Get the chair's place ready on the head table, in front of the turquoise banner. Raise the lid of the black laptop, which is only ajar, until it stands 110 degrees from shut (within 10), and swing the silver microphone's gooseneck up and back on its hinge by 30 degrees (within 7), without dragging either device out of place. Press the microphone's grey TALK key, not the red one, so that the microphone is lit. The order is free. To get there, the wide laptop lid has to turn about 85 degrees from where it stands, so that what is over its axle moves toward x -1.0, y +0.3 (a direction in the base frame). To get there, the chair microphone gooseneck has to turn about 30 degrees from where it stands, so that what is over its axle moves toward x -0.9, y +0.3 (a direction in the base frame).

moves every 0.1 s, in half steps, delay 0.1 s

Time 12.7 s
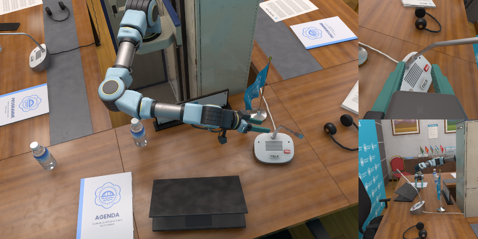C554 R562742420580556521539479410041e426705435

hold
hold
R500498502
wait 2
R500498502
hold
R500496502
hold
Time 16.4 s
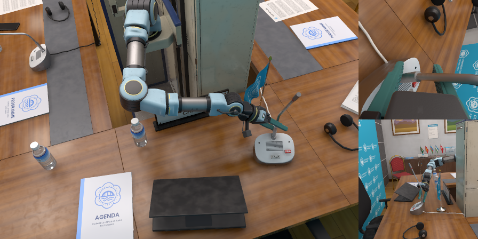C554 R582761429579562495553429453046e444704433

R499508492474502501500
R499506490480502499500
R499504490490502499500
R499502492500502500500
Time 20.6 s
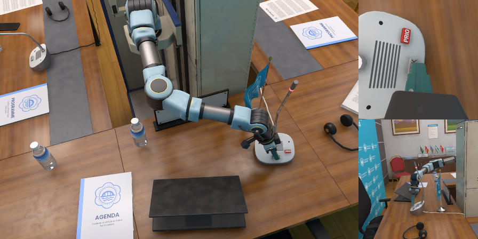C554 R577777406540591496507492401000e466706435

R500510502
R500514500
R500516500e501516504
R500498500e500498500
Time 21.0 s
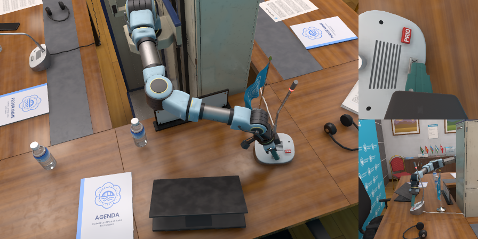C554 R577778406541591496507492401000e466706435

hold
hold
hold
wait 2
R496486499
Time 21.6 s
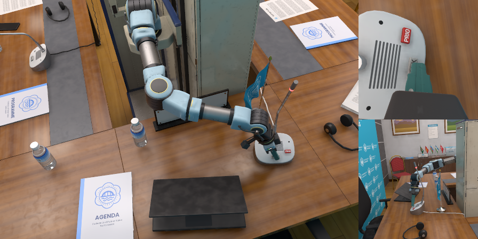C554 R577778406540591496507492401000e466706435

R492470501
R490456503
R490454503
R494468501
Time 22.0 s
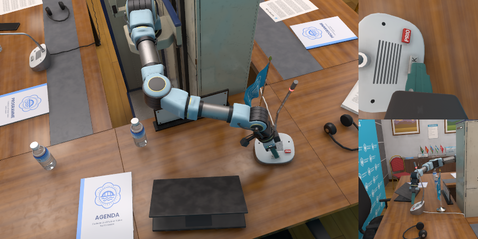C554 R576773406540591495507492401000e465702434

R498488502
hold
hold
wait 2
R500498502500498500500e500472498
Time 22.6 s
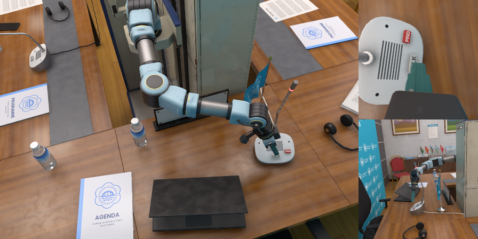C554 R575769406540591496507492401000e464700434

R502498502e506442497
R502496502e516426498
hold
R500496502
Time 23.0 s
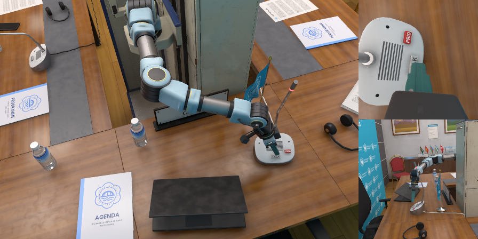C554 R576769406540591496508492401000e465690433

hold
R502498502
R502498502
R501498504e544384518
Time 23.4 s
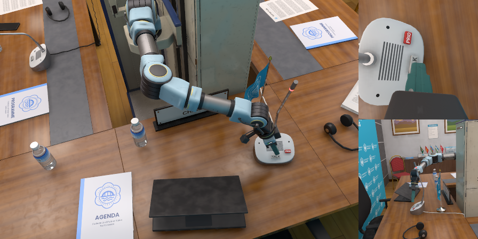C554 R576769406540591496508492401000e466688433

Re585320541
Re575362544
R495498491e546432534
R498494500500500500500e533460522
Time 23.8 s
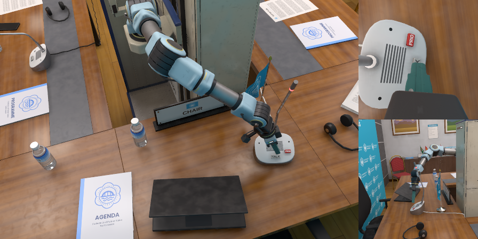C554 R576770407540591496508492401000e478665439

R498498504502500500540e520476515
R490490501504504499540e501482506
R478482501508508499540e478488495
R464472499514512498540e459486489
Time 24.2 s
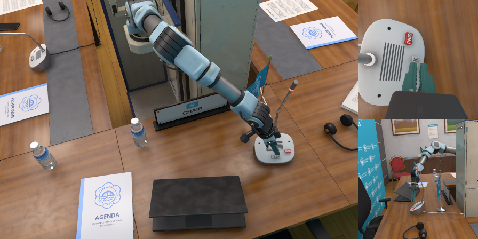C554 R574768406541591496506493400009e482659442

R448470495521516497540
R433470487525522497540
R426474482527524495540
R422480478527524495535
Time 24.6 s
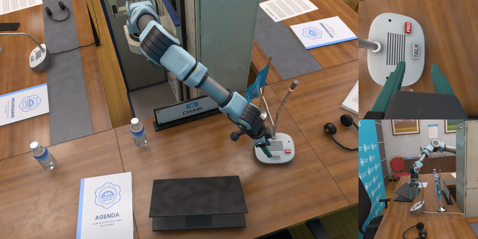C554 R564762405542590503493507400045e471655439

R418486475529526496500
R420488476529526496500
R419488473529524496500
R421488474529524496500
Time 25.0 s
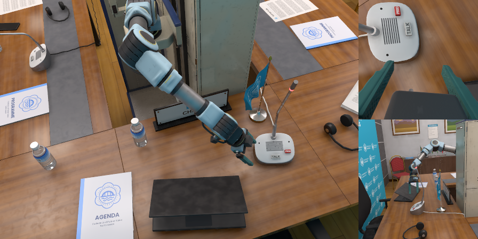C554 R547759400547587513475527407080e454657436

R421488474527526495500
R421488472527526495500
R419486471527524495500
R421488474527524495500
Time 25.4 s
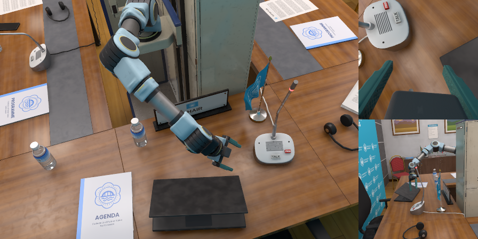C554 R530757394554582520460546421080e439660435

R423488474527524495500
R423490474529524496500
R427490474529526496500
R429492475527526495500
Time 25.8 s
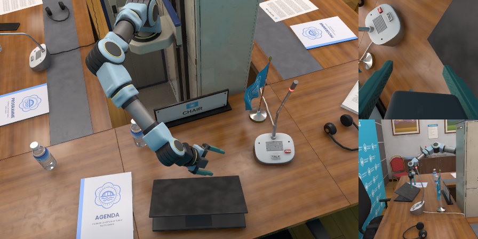C554 R513754388561575526449562441080e427664436

R433494475527524495500
R436496478529524494500e461534505
R440496478529526494500e461536505
R440498478527526495500
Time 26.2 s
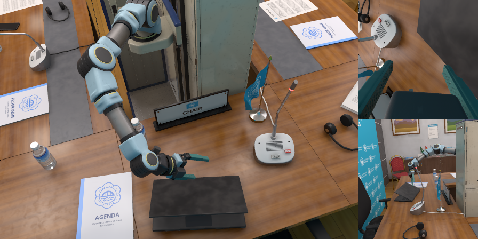C554 R499753383569567528442574466080e418669437

R442500480527524495500
R444502481527524495500
R446500481527526495500
R448502481529526496500
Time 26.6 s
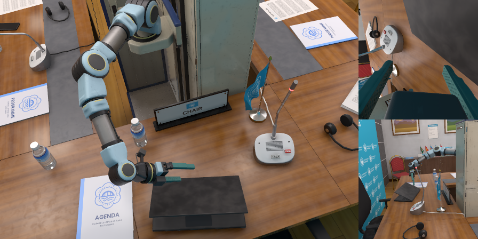C554 R486753379576559527441580492080e412676438

R450504481529524496500
R450504481527524495500
R452504482527526495500
R454506482527526495500
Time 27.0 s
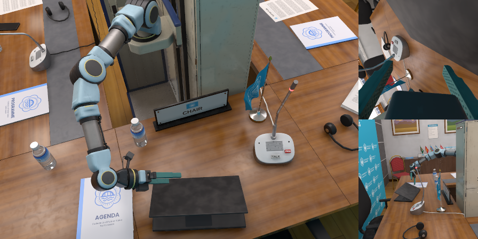C554 R475754374583551523445581520080e407682439

R454508482527526495500
R454506482527526495500
R456508482527524495500
R456508482527524495500
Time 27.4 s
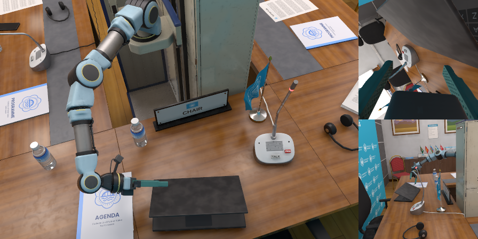C554 R465756370589543516454576547080e404688441

R456510484529526496500
R456508482529526496500
R460510483527526495500
R462514483527524495500
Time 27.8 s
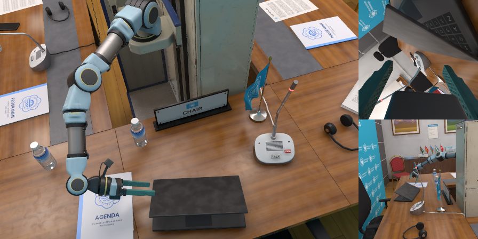C554 R456758366592538507468565569080e401693442

R460520483527526495500
R468530482527526495500
R478540483523522495500
R496554485519516496500
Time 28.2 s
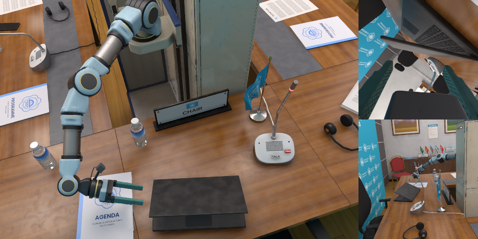C554 R447763362594534497485550585080e399700444

R505552491512512498500
R509536495
R508518499
R506506501
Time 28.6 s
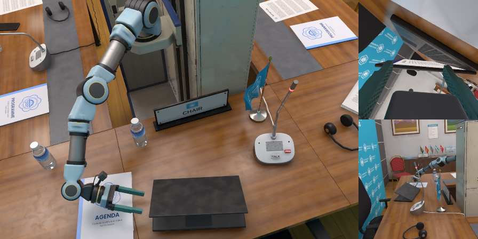C554 R447773360594533492494542591080e403710444

hold
hold
R510500501
R524504501
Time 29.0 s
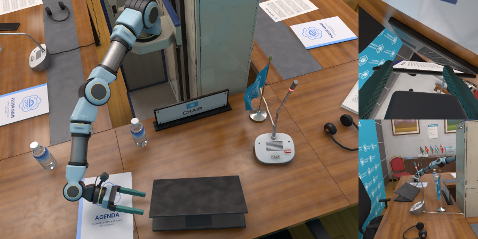C554 R448774360594533492494542591080e404711444

R540508499500502500500
R553510499498504502500
R551510498
R540510499
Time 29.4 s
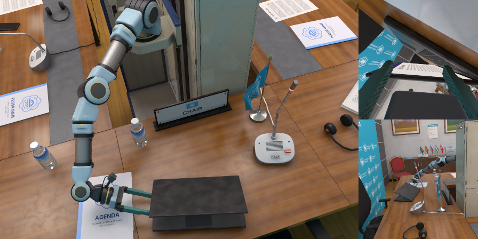C554 R456776360594533490495542591080e404709443

R524518501
R508522503496498499500
R505528505492496499500
R506534503484494502500
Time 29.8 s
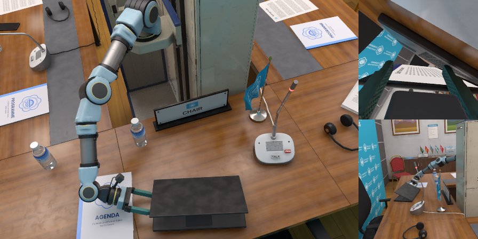C554 R461778360594532490495543590078e406710442

R507532507475490503500
R509530509467488504500
R509530511459486505500
R508530513455484506500
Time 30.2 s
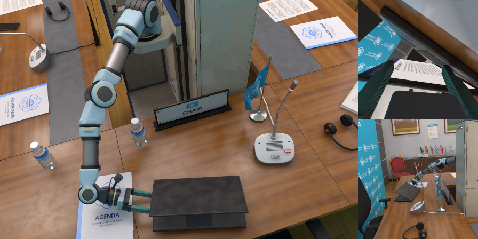C554 R461777361596527493492551585077e409715443

R510530513453484506500
R510530515453484506500
R510532517453484508500
R508534517451484508500
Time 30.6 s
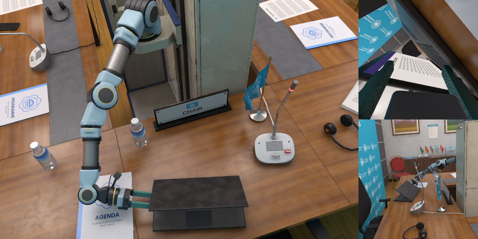C554 R462775363598521496488569571077e410717443

R508534519451484508500
R508536517453486506500
R506536519453486506500
R506538519453486506500
